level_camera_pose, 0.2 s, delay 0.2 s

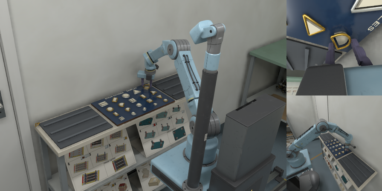R 72 968 1770, 2 100 7, -97 0 24, 39. Base. Camera 1847, 2 51 86, 100 -3 0
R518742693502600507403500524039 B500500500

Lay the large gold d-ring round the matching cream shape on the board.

R518743693502600508403500524030
